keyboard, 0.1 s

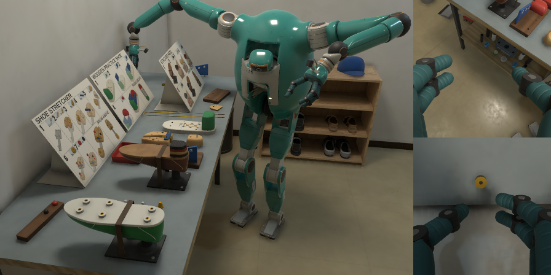R -425 734 2192, -6 100 -4, -11 -5 -99, 30, tips 0 -24 146, 12 23 147, -12 23 146. L 327 559 1325, -67 64 -37, -48 1 88, 69, tips 0 44 145, 12 -42 147, -12 -42 147. Base. Camera 834, 0 48 88, 100 0 0

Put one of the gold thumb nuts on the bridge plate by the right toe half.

R> f13 l1
